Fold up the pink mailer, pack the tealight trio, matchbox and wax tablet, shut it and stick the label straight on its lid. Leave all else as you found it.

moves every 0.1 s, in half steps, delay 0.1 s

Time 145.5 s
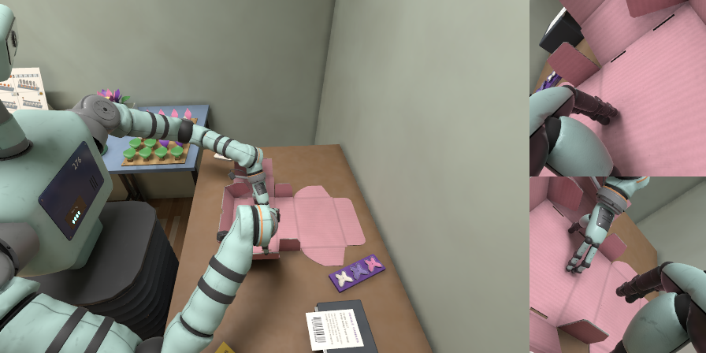C543 R503638350514599498522499598080t513491604i517584606m503588605e452625278 L494674398503600498455503589081t513511602i517411604m503410605e422626456

R549528537478486501500t500516501i500491500m500488500 Lm500502503
R547534533478486499500t500513500m500488500
R536544527478486499500t500513500i500493499m500488500 Lm499503503
R527552518478488499500t500514500i500491499m500488500
R519558511483490499500t500514500i500490500m500488500
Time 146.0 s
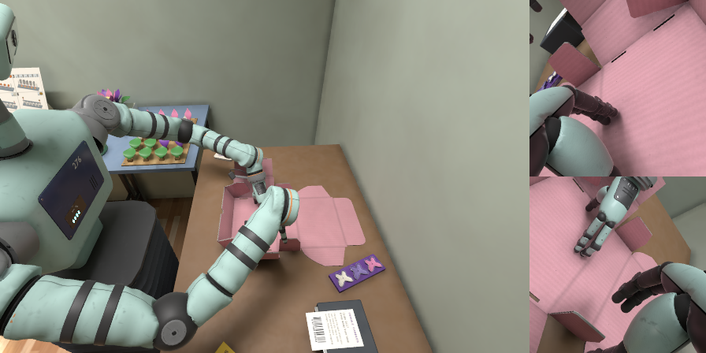C543 R513648357515597479509520598045t513513604i518571605m503570605e458617294 L494674398503600497456504590081t513511602i517411604m504410605e422626456

R513562506487492499500t500511500i500488500m500488500
R512562503t500505500i500488500m500488500 Lt500492502m499503502
R510558502t500502500i500489500m500495500
R508536501t500502500i500494500m500495500
R504512500t500501500i500499500m500499500
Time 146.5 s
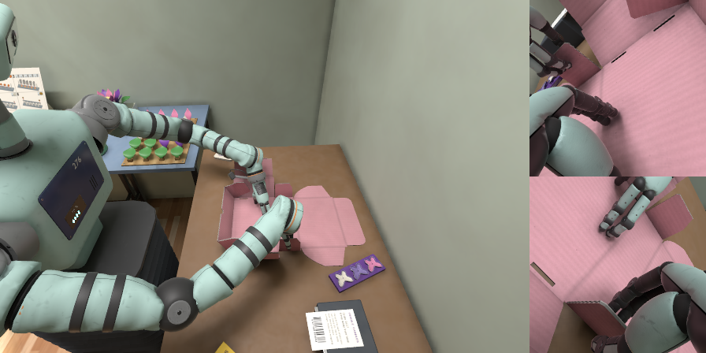C543 R515663358516595474505525597020t512523605i518555606m503557605e456619299 L494674398503600497456504590081t513512602i517411604m504410605e422626456

Rt501508498i500496499m500496499
Rt500503500i500496500m500495500
Rt500504500i500495500m500495500
Ri500496500m500495500
Rt500503500i500495500m500495500
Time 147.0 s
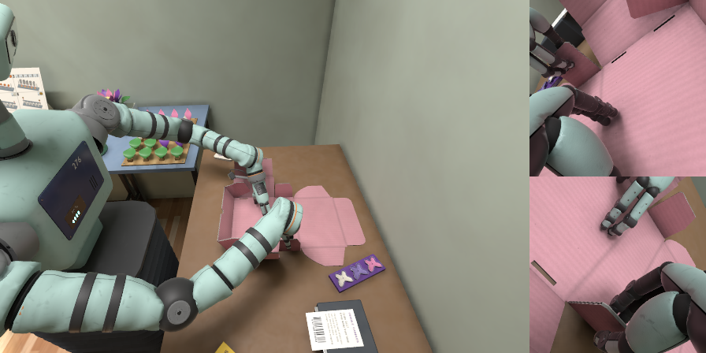C543 R515663358516595475506525597009t513528604i518550605m503550605e456620299 L494674398503600497456504590081t513512602i517411604m504410605e422626456

Rt500504500i500495500m500495500 Lm499502501
Rt500504500i500495500m500495500
Rt500504500i500494500m500494500
Rt500504499i500496499m500498499
Rt501512495i499492496m501496497
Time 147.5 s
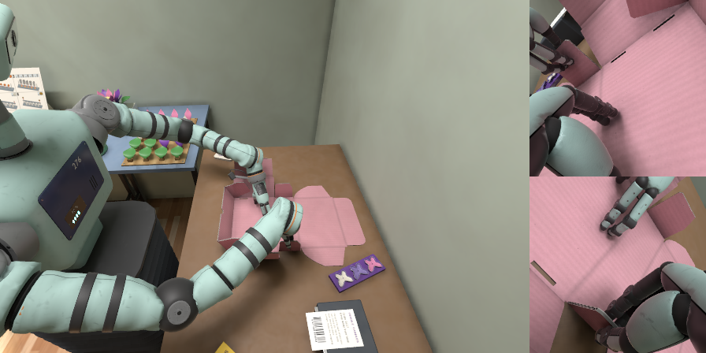C543 R515663359516595475505525597003t513530605i518545606m503546607e456620299 L494674398503600498456503590081t513512602i517411604m503410605e422626456

Rt502519491i499488493m501494495
Rt502518492m501493496
Ri499487494m500492496
Lm499503502
Lm499503503
hold
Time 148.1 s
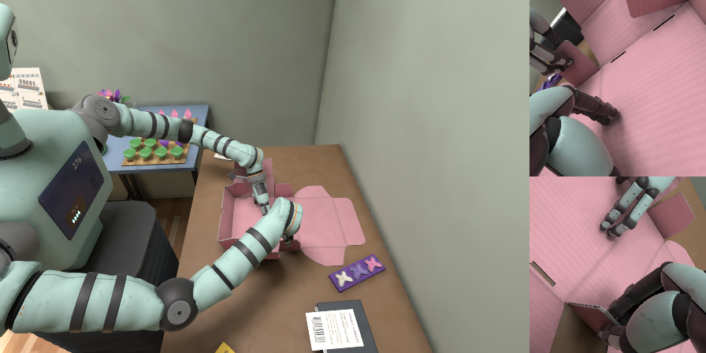C543 R515663359516595475505524597000t513533603i517545605m503546605e456620299 L494674398503600498456503590081t513511602i517411604m503410605e422626456

hold
hold
R494494499498500499500 Lt501492501
R480490500499500497500
R470490500
R461492499499500497500 Lt500493501m498503502
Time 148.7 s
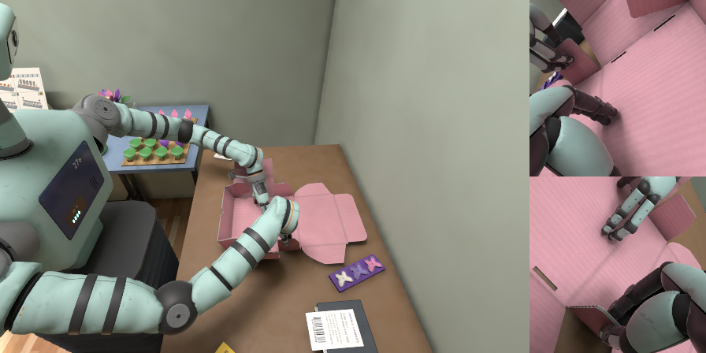C543 R512662359518595475505524597000t512533603i516545605m503546605e455622296 L494674398503600497456504590081t514511602i517411604m504410605e422626456

R454498500499500497500
R451508503499502497500
R452518501
R454528500500500500500 Lt500492502
R461534499501500498500 Lm498503502
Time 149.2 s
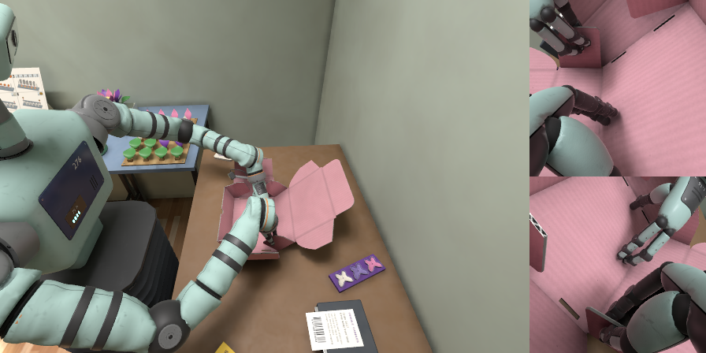C543 R499663360522594475507524597000t510533603i516544604m503545604e450630290 L494674398503600497456504590081t513511602i517411604m504410605e422626456

R470536498499500497500t505517493m501494498
R481538498
R488536497
R494522498
hold
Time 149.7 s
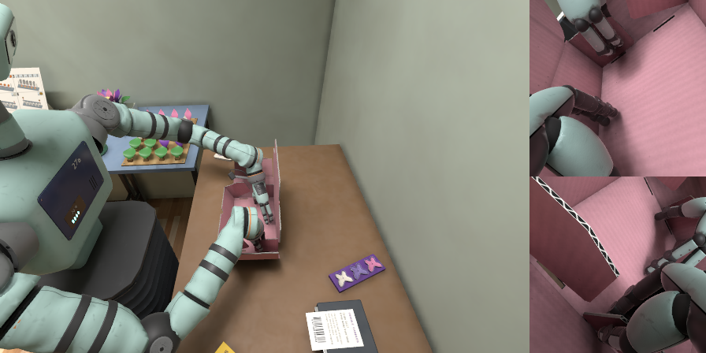C543 R493671360524594475507524597000t511532604i516543604m504544604e445635288 L494674398503600497456504590081t513512602i517411604m503410605e422626456

Rt506518493i500491496
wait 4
Lm499502501
hold
Lt502492501
Lm500502502
Rt506519492i501491496m500495498
hold
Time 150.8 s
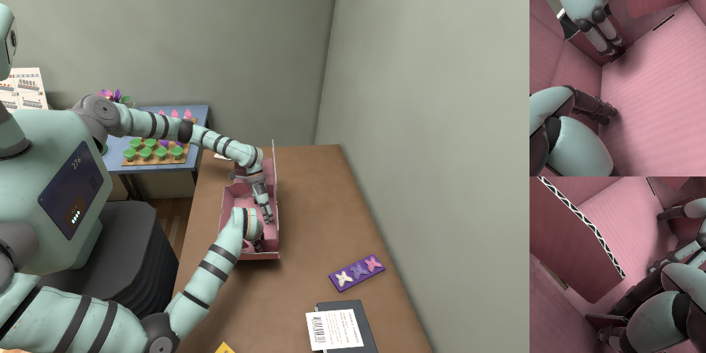C543 R493671360524594475507524597000t511532604i517543604m504544604e446635288 L494674398502600498456503590081t513511602i517411604m504409605e423626456

hold
hold
R501512498
Lm499504503
R502512496
hold
Rt507520491m500496498 Lt502492502
hold
hold
Lm499504502
hold
Lt502491502
hold
hold
hold
hold
hold
hold
hold
Rt508519492i500492497
hold
R501512498
hold
hold
hold
Rt507520491m500497499
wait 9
Lm500503501
hold
hold
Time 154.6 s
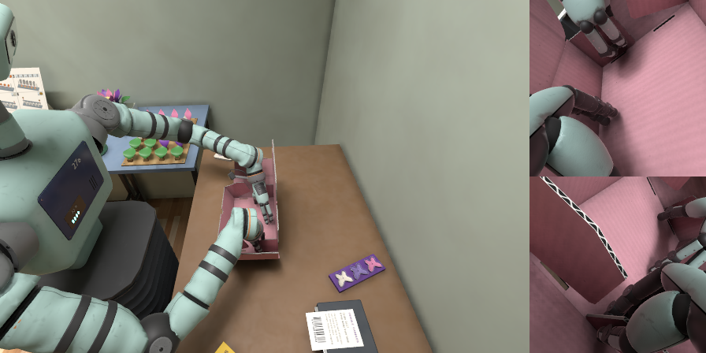C543 R493671360524594475507524597000t512532604i518542604m503544604e445635288 L494674398503600498456503590081t513512602i517411604m503410605e422626456

hold
hold
hold
Lm499504503
hold
hold
hold
Lt503491502
hold
hold
Rt508521491m501497500
hold
hold
hold
hold
Rm500496498
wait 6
Lt503492502
hold
hold
Lm499503503
hold
hold
Lm499503502
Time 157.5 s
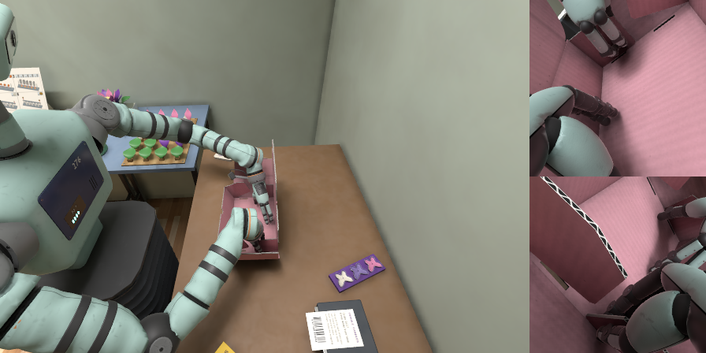C543 R493671360524594475507524597000t513532604i518542604m503544605e445635288 L494674398503600497456504590081t513512602i517411604m503411606e422626456

hold
hold
hold
Lt503493501
hold
hold
Lm499503501
hold
hold
Lm499503502
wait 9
Rt507521490i499493497 Lm499504503
hold
hold
hold
L490486502499498502500t501488504i500502501m499504502e490500509
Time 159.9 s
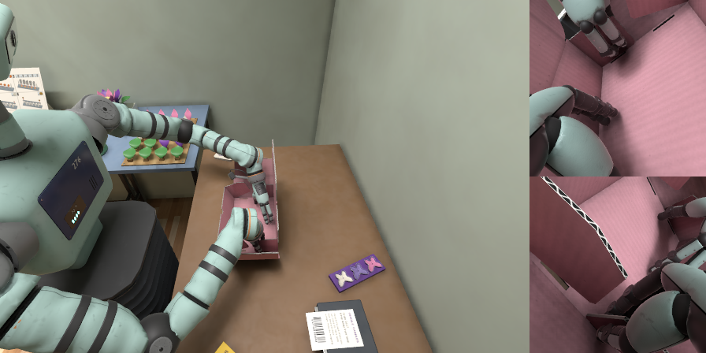C543 R493671360524594475507524597000t513532604i517543604m503544605e445635288 L494674398503600497456504590081t513511602i517411604m503410605e422626456

L483440504497494497500t500486503i500508501m500509500
L483400504489490486500i500512501m501511499
L472392503480488480500i500512500
L445418502477486477500t499498500i500505500m500509500
L416446498477486477500t499498500i500505500m500504500
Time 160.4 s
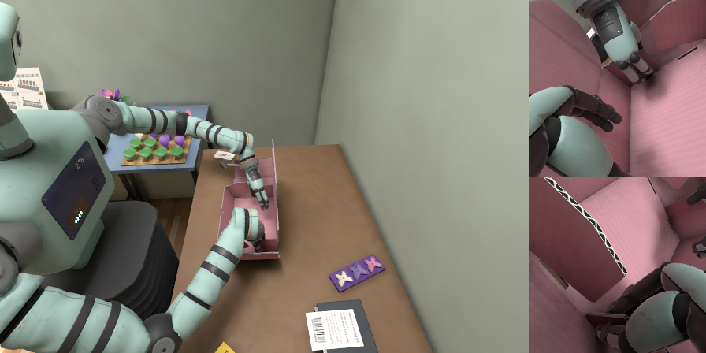C543 R493671360523594475507524597000t514532604i517543604m503544605e445635288 L489654398515598488450518585062t513497605i517424605m503422606e410621467

L397472497477486477500t499498499m500504499e375526533
L389492495477486477500e357538514
L385500494479486478500t500497500i500503500m500502500e346536499
L386502492481488479500t501484499i500511499m500506499
L395518491489492486500t500499500i501500500m500501500
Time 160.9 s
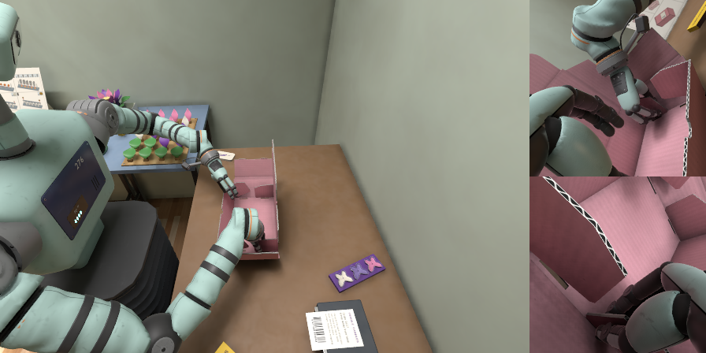C543 R493671360523594475507524597000t514532604i517543604m503544605e445635288 L461649397539588473446546571053t512494604i517429605m503427605e371628470

L411538494i500497500m500499500
L448570495
L486588496
Rt504521490i500493497 L532560501i500499500e533520495
L565518502e562524498
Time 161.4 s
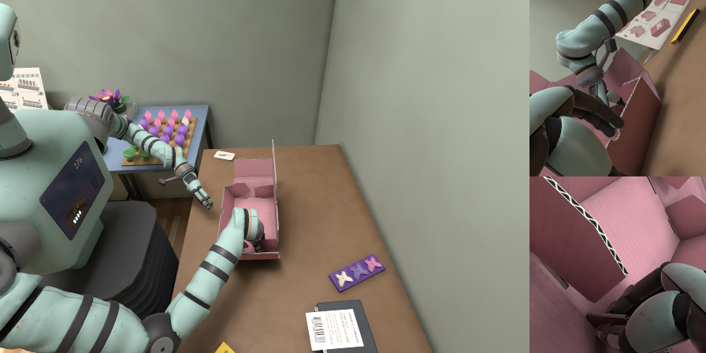C543 R493671360523594475507524597000t514532604i517543604m503544605e445635288 L447665396543585471447550568053t512493604i517428605m503428605e360630467

L561500500e559516499
L543498501e541510500
L522496501e520506498
hold
hold
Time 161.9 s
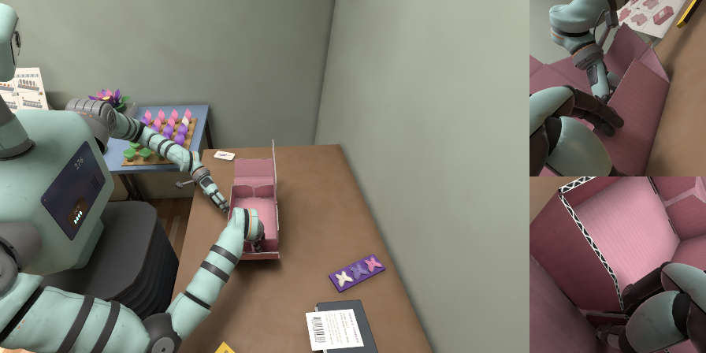C543 R493671360523594475507524597000t514532604i518543604m503544605e445635288 L459665397543586471447550568053t512494604i517428605m504428605e369632467

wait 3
L501500498
Lm500499500
Lm500499501
L500500500
hold
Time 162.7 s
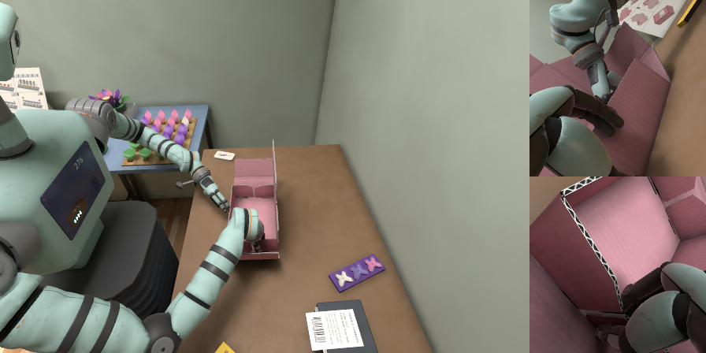C543 R493671360523594475507524597000t514532604i518543604m503544605e445635288 L459666397543585471447550568054t512494604i517428605m504427606e369632467

L501498498
R497508497502500490500 Lm499500500
R495510496509498469500 L500498500
R492510494514494454500 Lm499500499
R492508494517490451500 L498498499500502500500
